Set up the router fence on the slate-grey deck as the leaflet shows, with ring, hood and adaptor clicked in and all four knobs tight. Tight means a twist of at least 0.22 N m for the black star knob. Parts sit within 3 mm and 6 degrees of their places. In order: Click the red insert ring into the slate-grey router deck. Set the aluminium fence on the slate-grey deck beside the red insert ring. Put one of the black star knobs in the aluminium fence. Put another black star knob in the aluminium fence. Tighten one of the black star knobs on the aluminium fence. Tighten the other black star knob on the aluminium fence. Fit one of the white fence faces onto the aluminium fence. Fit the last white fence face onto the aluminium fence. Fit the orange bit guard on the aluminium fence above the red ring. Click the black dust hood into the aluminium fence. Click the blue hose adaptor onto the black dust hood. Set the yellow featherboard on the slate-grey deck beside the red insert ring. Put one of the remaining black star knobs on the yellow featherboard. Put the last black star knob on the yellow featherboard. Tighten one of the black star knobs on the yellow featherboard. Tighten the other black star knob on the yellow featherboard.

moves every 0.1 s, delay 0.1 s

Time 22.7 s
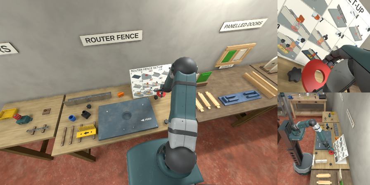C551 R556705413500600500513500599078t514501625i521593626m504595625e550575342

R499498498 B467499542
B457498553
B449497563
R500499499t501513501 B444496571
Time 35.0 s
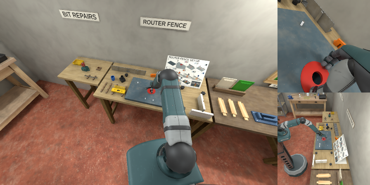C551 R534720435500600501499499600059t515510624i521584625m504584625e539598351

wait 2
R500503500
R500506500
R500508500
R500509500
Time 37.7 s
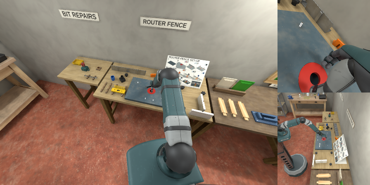C551 R535715434499600498500502600058t515514625i521584625m504589627e539596350

R500458491486514509500m501495498
R500469492486514508500
R500479494489511506500
R500489496493506503500m500499500
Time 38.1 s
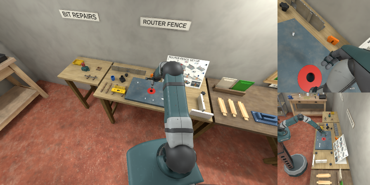C551 R534700431487598483516519597060t515510624i521584625m504585625e540583347

hold
hold
hold
hold
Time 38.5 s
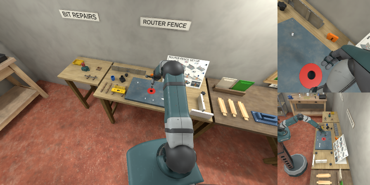C551 R534698430485597479519523595060t515510624i521584625m504584625e540582346

hold
R500501500
hold
R500501500
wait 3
Rt504502501i500504500m500501500
Rt531519499i501516498m500511501
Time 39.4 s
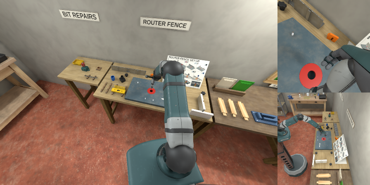C551 R534698430485597479519523595060t515510624i521584625m504584625e540583346

Rt551543486i503537489m500534499
Rt549564468i505547479m500553488
Rt519571455i504540475m500553478
Rt490557461i503523482m500535478
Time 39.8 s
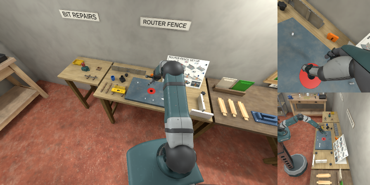C551 R534698430485597479519523595057t566547613i524620616m504618625e540583346

Rt482533476i501510490
Rt493511491i500500499m500504496
Rt497502500i499483511m500491507
Rt502497503i498459514m500466516
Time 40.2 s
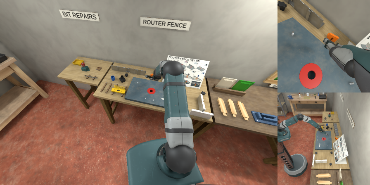C551 R534698430485597479519523595030t559602574i526642598m504652603e540583346

Rt501496504i497449506m501445511
Rt501496504i498458496m501448500
Rt504496503i499479494
Ri500492496m500488496
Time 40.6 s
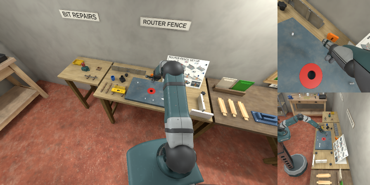C551 R534698430485597479519523595000t561599578i523589609m505598617e540583346

Rm500494497
Rt501499500
B500500503
B500500513
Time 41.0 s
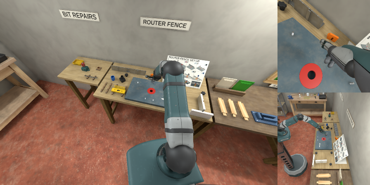C551 R534698430485597479519523595000t564596580i523581605m505585612e540583346

B500500528
R499500500 B500500544
R498500500 B500500557
B500500566
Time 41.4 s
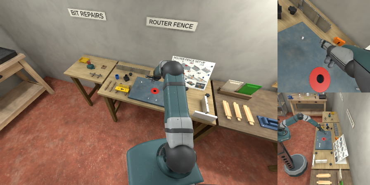C551 R534698430485597479519523595000t564596580i523581605m505584611e540583346

B500500572
R500500499 B501500575
B501500576
B501500573
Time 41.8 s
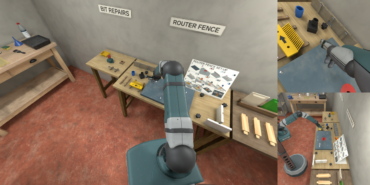C551 R533698430485597479519523595000t565596580i523581605m505584611e540583347

B500500567
B500500556
B500500544
R501500501 B501500530
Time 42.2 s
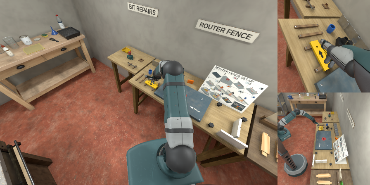C551 R534698430485597479519523595000t565596580i523581605m505584611e540583346

R501500501 B501500516
R502500500 B503500503
B510500494
B520500488
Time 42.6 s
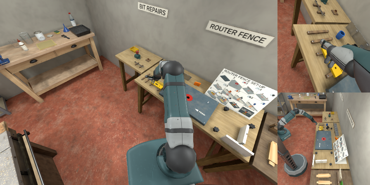C551 R534698430485597479519523595000t565596580i523581605m505584611e540583347

B530499485
B539499482
B547499479
R501500501 B554499475
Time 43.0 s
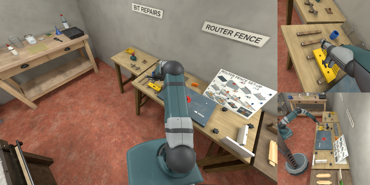C551 R534698430485597480519523595000t565596580i523581605m505584611e540583347

B560499469
B565498465
B568498462
B571497461
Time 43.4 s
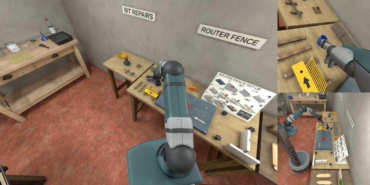C551 R534698430485597479519523595000t565596580i523581605m505584611e540583346

B573497461
B572497461
B571498462
B568498463
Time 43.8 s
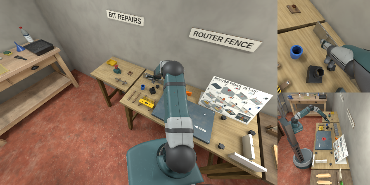C551 R534698430485597479519523595000t565596580i523581605m505584611e540583346

B564498465
B558498467
B552498472
B545499476
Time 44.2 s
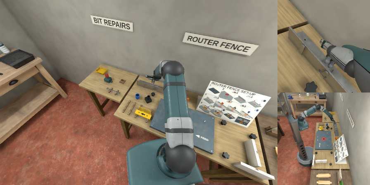C551 R534698430485597479519523595000t565596580i523581605m505584611e540583346

B537499481
B527499486
R500499498 B518500491
B508500497
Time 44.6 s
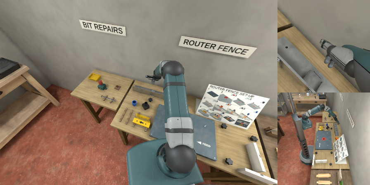C551 R534698430485597479519523595000t565596580i523581605m505584611e540583346

hold
R500499499
hold
hold
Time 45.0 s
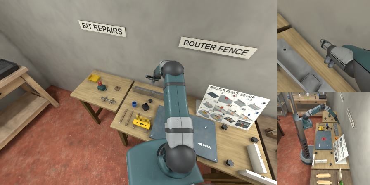C551 R534698430485597479519523595000t565596580i523581605m505584611e540583347

hold
hold
hold
hold
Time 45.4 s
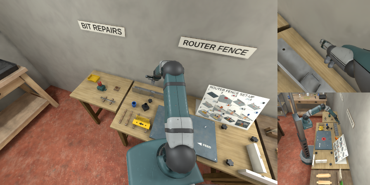C551 R534698430485597479519523595000t565596580i523581605m505584611e540583346

hold
R500500496495505502500
R500500491490511504500
R500500486484517506500
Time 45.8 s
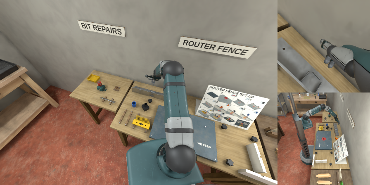C551 R534698429482595476523528593000t565596580i523581605m505584611e540583347

R500501483481521506500
R500502482480523505500
R499505483480522503500
R499512488485515502500
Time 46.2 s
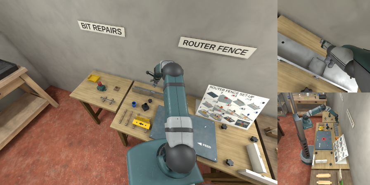C551 R533698421466585460546553572000t565596580i523581605m505584611e541586348

R500517493492508500500
R500513497497503500500
hold
hold
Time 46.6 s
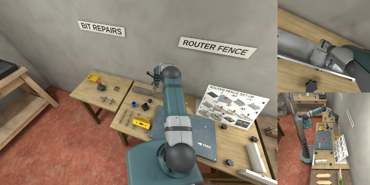C551 R533703418460580455553560560000t565596580i523581605m505584611e541593350

hold
R500511500
R501524500
R501533501
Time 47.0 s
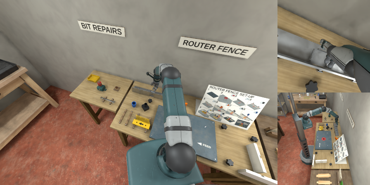C551 R533706418460580455553560560000t565596580i523581605m505584611e541594351

R500535500
R497532497
R495527494
R491516490501499500500
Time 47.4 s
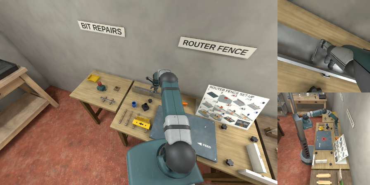C551 R532720418460580454553560560000t565596580i523581605m505584611e541604353

R489507487500498500500
R492500491500498500500
R497500496
hold
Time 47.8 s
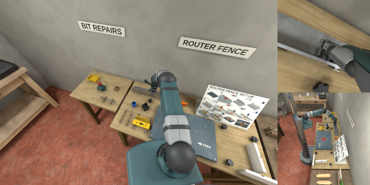C551 R529723414461580454551560561000t565596580i523581605m505584611e539604353

hold
Ri500494495m500494495
Rt499501500i500492495m500492494
Rt497501500i499492495m500491495
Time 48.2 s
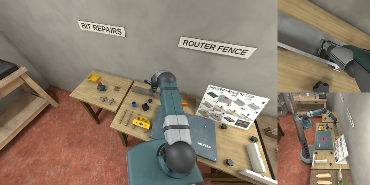C551 R529723414461580454551560561000t565596580i523578603m505580608e539604353

Rt496502499i499492496m500492496
Ri499492496m500492495
Rt495502499i500494497
Rt495502499i500495497m500495496
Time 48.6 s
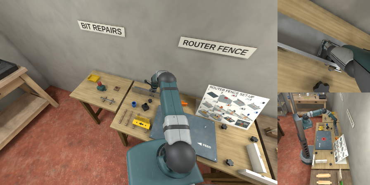C551 R529723414461580453551561561000t560598579i522572600m505570602e539604352

Rt495502499i500495497m500496497
Rm500496497
Rt499500500i500494496m500495496
Ri500493495m500495495
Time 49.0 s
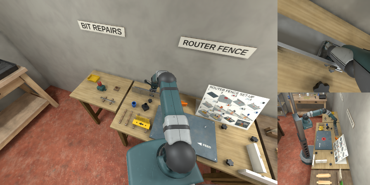C551 R529723414461580453551561561000t555600578i523569598m505565598e539604352

R500498500501501500500i500492494m500494493
R500498500501502500500i500492493m500494492
R499498501501505500500t499501500i500492493m500494492
R499499501500507500500i500494494m500495493
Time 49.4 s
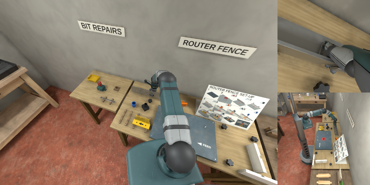C551 R529723414460580455552560560000t555599578i523562593m505558590e539604352

R499499501500506500500t501500500i499494494m500496493
R500499501501503500500t503499501i499495494m500496493
R500498500501501500500t506497501i500495494m500497493
R500497500t508496501i501495494m500497493
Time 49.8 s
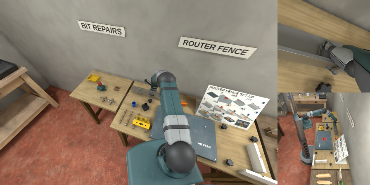C551 R528723414457580458557560556000t558599579i521557590m505553585e538604352

R500490500t506497501i501495494m500497493
R500480500i501495493m500497493
R501464500m500497493
R503452498i500496493m500497493
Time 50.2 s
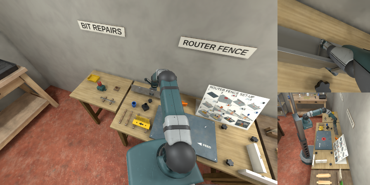C551 R528718414457580457557560556000t565596579i522555588m505551583e538601352

R510450490502499500500i500496494
R518458478503498500500
R526475466503497500500i500496494m500498493
R532491458504496500500
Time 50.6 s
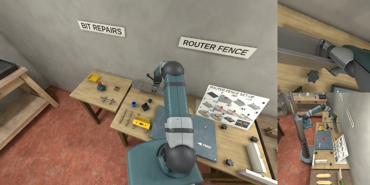C551 R533701408458581459556559558000t565595579i522553588m505549583e541583346

R534501455504496499500
R535502456504497499500
R535502456504498499500
R535502455504498498500
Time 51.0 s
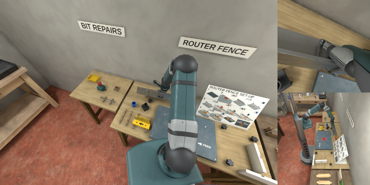C551 R547701390461583461554555564000t565595579i522552588m505549583e548571340

R535502455504499498500m500498494
R535501455504500498500
R536501455504500497500
R536502455504501497500
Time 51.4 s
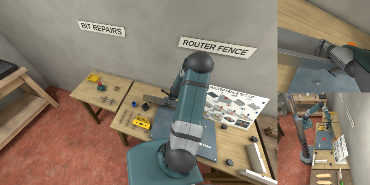C551 R561703372463586465554550567000t565595579i522552588m505548583e557564333

R536502455503502497500
R536502454503503497500
R536502455503503496500
R536502454503504496500
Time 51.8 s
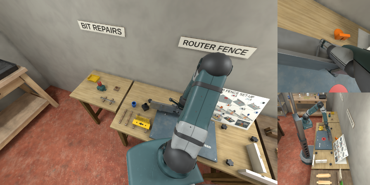C551 R576705354466589470559545567000t565595579i522552588m505548583e567560326

R536504455502505495500
R534508458502505496500
R524515470501504497500
R512519485501502498500
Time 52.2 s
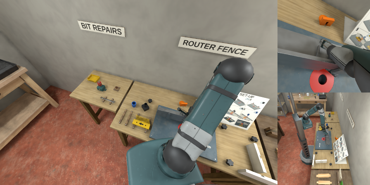C551 R589708337468591474566541564000t565595579i522552588m505548583e579561319

R505513495
hold
hold
hold
